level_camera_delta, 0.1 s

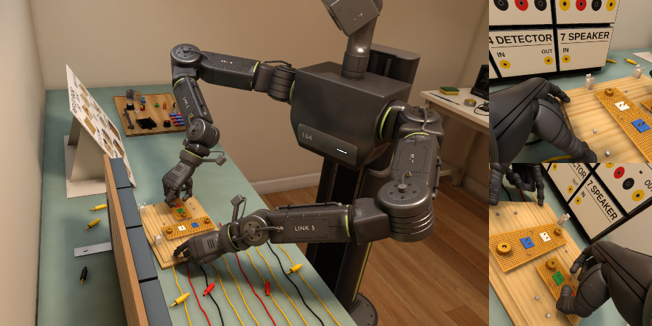R -129 640 906, 1 100 1, -66 1 -75, 12, tips 14 22 90, 15 57 92, 5 36 62, -8 34 55, -18 33 50. L -73 654 745, -31 76 56, 88 1 47, 57, tips 13 11 103, 13 -81 105, 5 -36 62, -9 -33 56, -18 -33 51. Base. Camera 679, 4 48 88, 100 -8 0

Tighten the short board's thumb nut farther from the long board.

R485500526500455500501t500500500i500500500m500500500r500500499l499500499 L501504500500500498498t500499500i497505501m500500501r500500500l500500500 B500500500
